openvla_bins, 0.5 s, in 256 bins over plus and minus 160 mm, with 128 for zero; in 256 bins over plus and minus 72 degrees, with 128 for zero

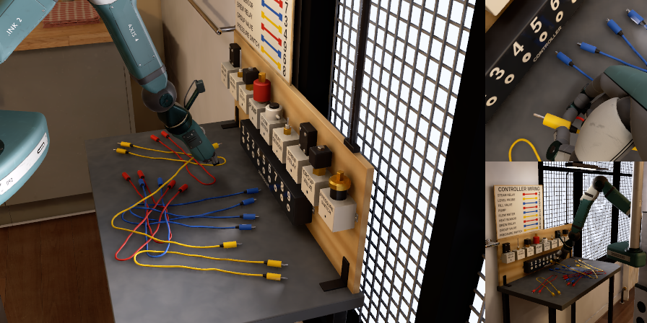R -82 -28 1491, 16 13 98, 47 86 -20, 1, tips 19 35 106, 19 56 107, 7 45 63. Base. Camera 808, 0 -87 -50

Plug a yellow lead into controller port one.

143 115 199 134 137 154 0 128 128 128 128 128 128 128 128 128 128 128 128
